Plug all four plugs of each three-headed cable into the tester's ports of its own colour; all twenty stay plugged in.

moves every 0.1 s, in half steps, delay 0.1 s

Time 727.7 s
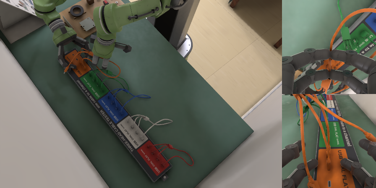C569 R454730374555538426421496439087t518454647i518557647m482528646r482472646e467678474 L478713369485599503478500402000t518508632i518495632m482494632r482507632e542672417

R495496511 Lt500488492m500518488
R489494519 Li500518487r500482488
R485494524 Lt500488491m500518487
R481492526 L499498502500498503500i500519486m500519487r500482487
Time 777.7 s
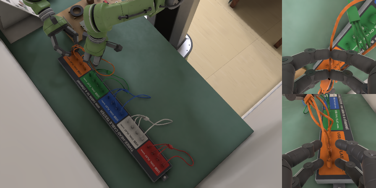C569 R445727386557548433423501436020t518482646i518518647m482517647r482483647e464675478 L470716373485599505471500404000t518509632i518495632m482494632r482507632e538672418

R503486500
hold
hold
Rt500501501i500497500m500498500r500502500
Rt500504501i500494500m500495500r500505500
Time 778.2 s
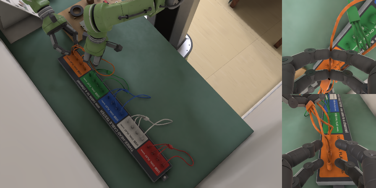C569 R445726385557548433423501436019t518483647i518518647m482517647r482483647e464675478 L470716373485599505471500404000t518509632i518495632m482494632r482507632e538672418

Rt500505500m500495500r500505500
Rt500506500i500494500m500495500r500505500
Rt500506500i500494500m500494500r500506500
Rt500506500i500494500m500494500r500506500
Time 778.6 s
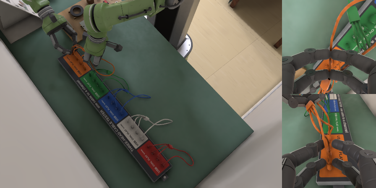C569 R445726385557548433423501436006t518489647i518511647m482511647r482489647e464675478 L470716373485599505471500404000t518509632i518495632m482494632r482507632e538672418

Rt500506500i500494500m500494500r500506500
Rt500503499i500495498m500495498r500505498
Rt500514493i500480489m500479489r500521489
Rt500526484i500464475m500463475r500537475
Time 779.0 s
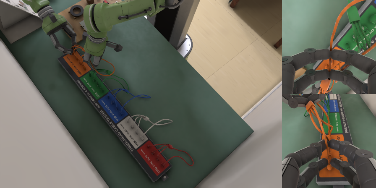C569 R445725385557548433423501436000t518494647i518506646m482508647r482492647e464675478 L470716373485599505471500404000t518509632i518495632m482494632r482507632e538672418

Rt500535474i500454460m500452459r500548459
hold
hold
Rr500546461
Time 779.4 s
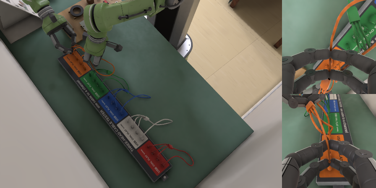C569 R445725385557548433423501436000t518496646i518505646m482508646r482494646e464675478 L470716373485599505471500404000t518509632i518495632m482494632r482507632e538672418

hold
R503502502
R503506502
R503508502
R503512502
R503514502
R505516504
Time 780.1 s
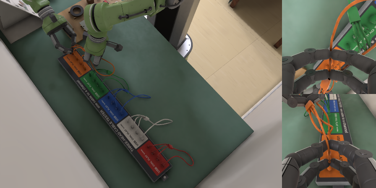C569 R445726385557548433423500436000t518496646i518505646m482508646r482494646e464675477 L471716373485599504471500404000t518509632i518495632m482494632r482507632e538672417

hold
hold
R505518504
R506520505
R506524505
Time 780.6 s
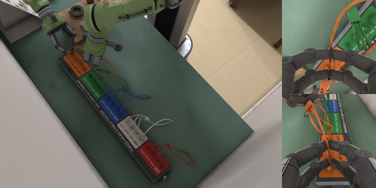C569 R445726385556548433423500436000t518496646i518505646m482508646r482494646e464675477 L471716373485599505471500404000t518509632i518495632m482494632r482507632e538672417

R508526506
hold
hold
hold
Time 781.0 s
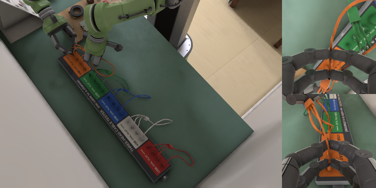C569 R445727385556548433423500436000t518496646i518505646m482508646r482494646e464675477 L470716373485599504471500404000t518509632i518495632m482494632r482507632e538672417

R505514504t500529480i500459467m500457466r500542467
R503508502t500511492i500479486m500477485r500522486
R503504502t500488500i500508499m500505498r500493499
R502502501t500480501i500520501m500517500r500482501
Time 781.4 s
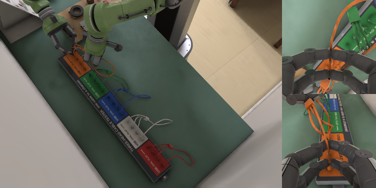C569 R445727385557548433423501436000t518493645i518504644m482508645r482492645e464675477 L470716373485599505471500404000t518509632i518495632m482494632r482507632e538672417

R502500501t500481501m500519501r500480501
Rt500489501m500517501r500482501
Rm500506501r500494501
hold
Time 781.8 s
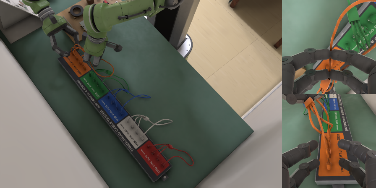C569 R445727385557548433423501436033t518475646i518524647m482527646r482473646e464675477 L470716373485599505471500404000t518509632i518495632m482494632r482507632e538672418

Rm500498500r500502500
Rm500498500
hold
hold
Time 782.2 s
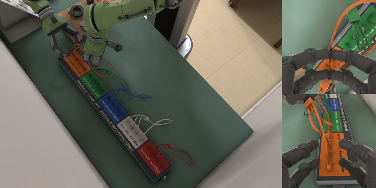C569 R445727385557548433423501436033t518475646i518524647m482525647r482475646e464675477 L470716373485599505471500404000t518509632i518495632m482494632r482507632e538672418

hold
R496494512
R486492522 L503498502500498500500
R479488529 L503500510500486500500
R478484531 L503502520500472500500
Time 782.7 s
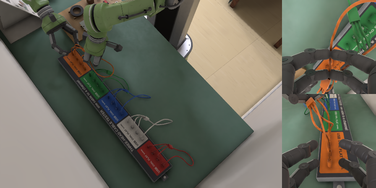C569 R443726388557548433423501436033t518475646i518524647m482524647r482475646e463675479 L470716373485599504472500404000t518509632i518495632m482494632r482507632e539672418

R480478535500502500500 L502502524500464500500
R483474537500504500500 L502502524500462500500
R490468537500506500500 L502504524500462500500
R494466538499508502500 L507508525500462500500
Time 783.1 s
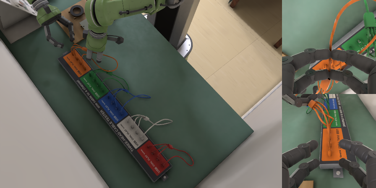C569 R438722395555548432422501437033t518475646i518524647m482524647r482475646e465674484 L470716378485599500497500400000t518509632i518495632m482494632r482507632e540676422

R500464537497510500500 L514516525500464500500
R501464536497510500500 L521524525500466500500
R502476521 L518520516500478500500
hold
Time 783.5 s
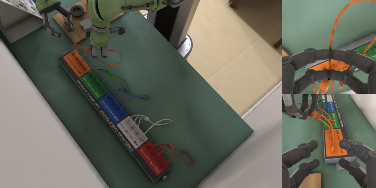C569 R437715402550548427418499443033t518475646i518524647m482524647r482475646e470675490 L473720383485599496522500403000t518509632i518495632m482494632r482507632e544680427

hold
hold
hold
hold
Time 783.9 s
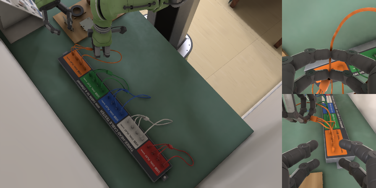C569 R437714402550547428418500443033t518475646i518524647m482524647r482475646e470675490 L473721383485599496524500403000t518509632i518495632m482494632r482507632e544680427

hold
R503498502
hold
hold
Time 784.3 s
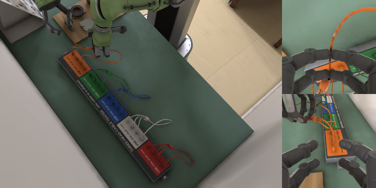C569 R437714403550547428418500443033t518475646i518524647m482524647r482475646e470675490 L473721383485599496524500403000t518509632i518495632m482494632r482507632e544680427

hold
hold
hold
hold
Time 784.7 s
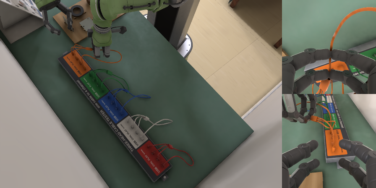C569 R437714403550547428418500443033t518475646i518524647m482524647r482475646e470675490 L473721383485599496524500403000t518509632i518495632m482494632r482507632e544680427

Lt500493495i500510493m500511493r500490493
Lt500501497i500500496m500501496r500499496
Lt500512500i500486498m500487498r500512498
Lt500517500i500479499m500481499r500518499
Lt500516502i500480501m500480501r500519501
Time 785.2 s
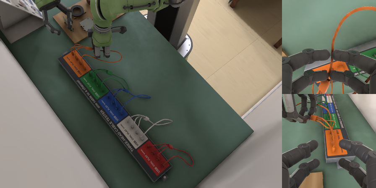C569 R437714403550547428418500443033t518475646i518524647m482524647r482475646e470675490 L473721383485599496524500403017t518518631i518486630m482485630r482515630e544680427

Lt500508501i500488501m500488501r500511501
Lt500502500m500496500
Lt500500499i500499500
hold
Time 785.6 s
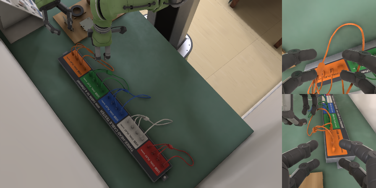C569 R437714403550547428418500443033t518475646i518524647m482524647r482475646e470675490 L473721383485599496524500403036t518526632i518474631m482474631r482526631e544680427

hold
L502490501
L502470501
L503452500
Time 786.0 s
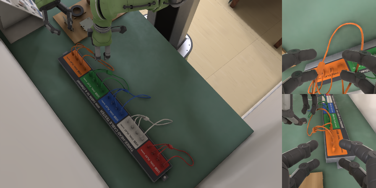C569 R437714402550547428418500443033t518475646i518524647m482524647r482475646e470675490 L473718383485599496524500403036t518526631i518474631m482474630r482526631e544679426

L504446501
L503452502
L502472501
hold
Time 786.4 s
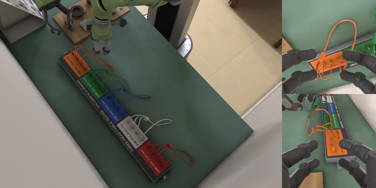C569 R437714403550547428418500443033t518475646i518524647m482524647r482475646e470675490 L473709383485599496524500403036t518526631i518474631m482474630r482526631e542676425

hold
Le504494501
hold
hold
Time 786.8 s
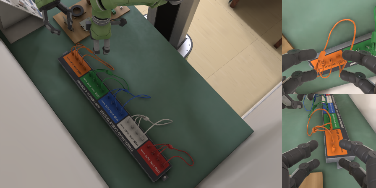C569 R437714402550547428418500443033t518475646i518524647m482524647r482475646e470675490 L473710383485599496524500403036t518526631i518474631m482474630r482526631e543675425

hold
L503454492
L507414483
L528406468499492504500
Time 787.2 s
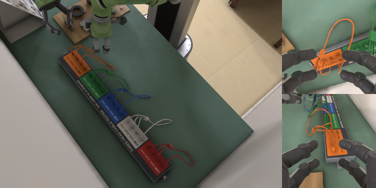C569 R437714403550547428418500443033t518475646i518524647m482524647r482475646e470675490 L474701381485599496524500403036t518526631i518474631m482474630r482526631e541671424

L553428457498484506500
L574452450497478508500
L586468447497476508500
L591478443497474508500
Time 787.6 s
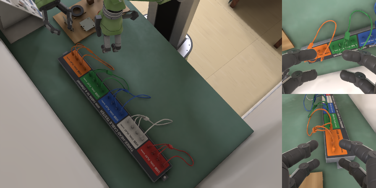C569 R437714403550547428418500443033t518475646i518524647m482524647r482475646e470675490 L487690371480598492537500407036t518526631i518474631m482474630r482526631e548667422

L590478442495472506500
L589480443495472506500
L587480445495474506500
L589478443495474506500
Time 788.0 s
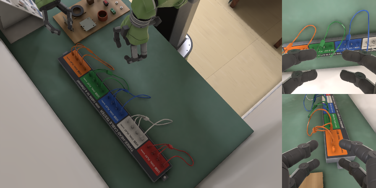C569 R437714402550547428418500443033t518475646i518524647m482524647r482475646e470675490 L505686359477596485554500416036t518526631i518474631m482474630r482526631e557669421

L583478447495474506500
L555486466498484503500
L521494488499494502500
hold
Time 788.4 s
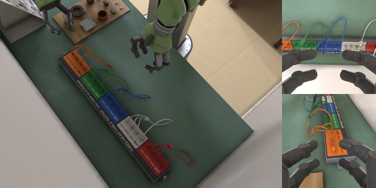C569 R437714402550547428418500443033t518475646i518524647m482524647r482475646e470675490 L517683352475595481564501423036t518526631i518474631m482474630r482526631e561669419

hold
Le506472512
Le506472512
hold
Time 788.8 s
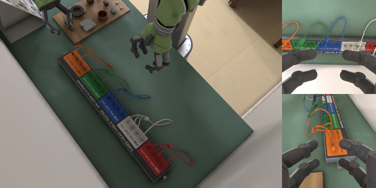C569 R437714402550547428418500443033t518475646i518524647m482524647r482475646e470675490 L516683352476595480564500423036t518526631i518474631m482474630r482526631e561669419

L500500503
hold
hold
Le506472512
Le506472512
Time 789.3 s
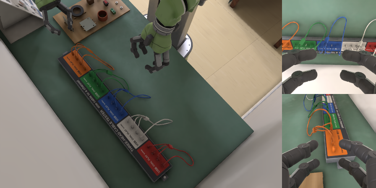C569 R437714402550547428418500443033t518475646i518524647m482524647r482475646e470675490 L516683352476595480564500423036t518526631i518474631m482474630r482526631e561669419

hold
hold
hold
hold
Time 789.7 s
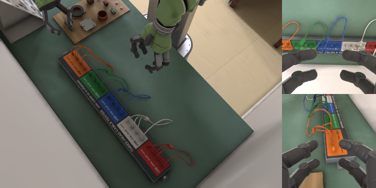C569 R437714402550547428418500443033t518475646i518524647m482524647r482475646e470675490 L516683352476595480564500423036t518526631i518474631m482474630r482526631e561669419

hold
hold
hold
hold
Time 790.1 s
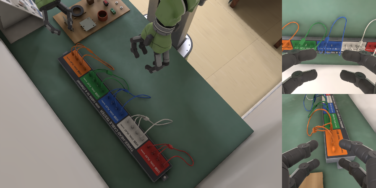C569 R437714402550547428418500443033t518475646i518524647m482524647r482475646e470675490 L516683352476595480564500423036t518526631i518474631m482474630r482526631e561669419

done
